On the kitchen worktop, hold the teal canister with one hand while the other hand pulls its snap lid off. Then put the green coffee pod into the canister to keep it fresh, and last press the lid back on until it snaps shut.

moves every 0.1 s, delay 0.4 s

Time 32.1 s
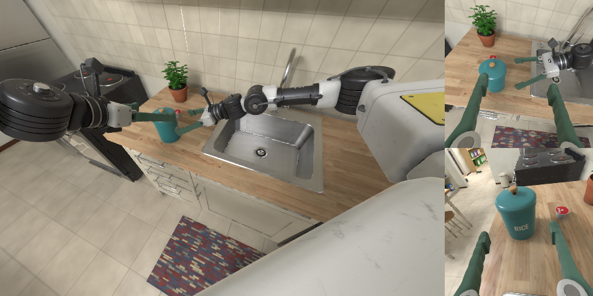C550 R457610382414547521523500597124e594550344 L447572351530557576593500463124e365554257

hold
hold
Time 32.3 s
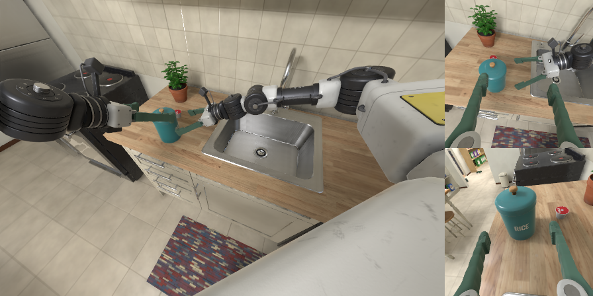C550 R457610382414547521523500597124e594550344 L447572351530557576593500463124e365554257

done
